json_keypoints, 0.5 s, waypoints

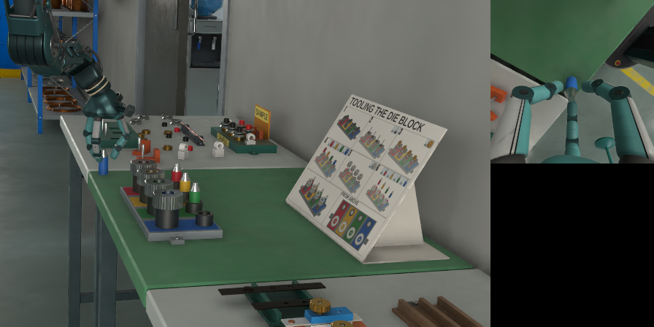R 304 338 852, 0 -1 -100, -100 -7 0, 35, tips 0 -26 152, 23 13 152, -22 13 152. Base. Camera 25 -1561 1296, 31 92 -23, 95 -31 6
{"arm": {"points": [304.1, 338.8, 972.2, 331.6, 339.7, 852.2, 276.4, 336.1, 852.2], "thumb": [0.0, -25.9, 151.9], "index": [22.6, 13.0, 151.9], "middle": [-22.4, 12.9, 152.4]}, "base": [0.0, 0.0, 0.000]}

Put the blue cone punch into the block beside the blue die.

{"arm": {"points": [304.0, 338.6, 961.5, 331.5, 339.7, 841.5, 276.6, 336.1, 841.5], "thumb": [0.0, -24.9, 151.9], "index": [22.2, 12.6, 152.0], "middle": [-22.1, 12.8, 152.9]}, "base": [-0.1, 0.0, 0.000]}
